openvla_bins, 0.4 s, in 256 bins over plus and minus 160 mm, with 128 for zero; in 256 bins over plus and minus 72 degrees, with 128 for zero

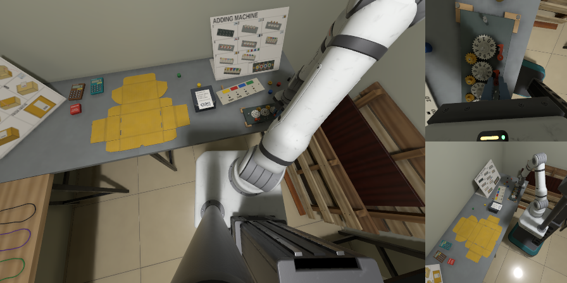R 340 -149 758, -1 37 93, 44 83 -33, 11. Base. Camera 696, 0 -36 -93

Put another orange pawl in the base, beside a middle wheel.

128 129 131 128 128 128 0 128 128 128
